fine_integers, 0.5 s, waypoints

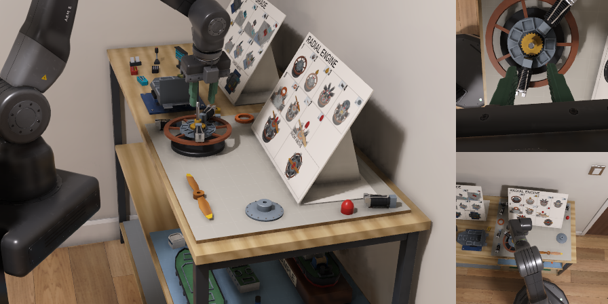R 469 -242 152, 18 17 -97, 72 -70 1, 38. Base. Camera -1056 -923 836, 83 33 -44, 38 -93 1
46932,-24248,15246,-27945,-11820,-3522,3761,0,0,0

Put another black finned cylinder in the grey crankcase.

53782,-22415,18833,-23750,-19640,-1086,3761,0,0,0
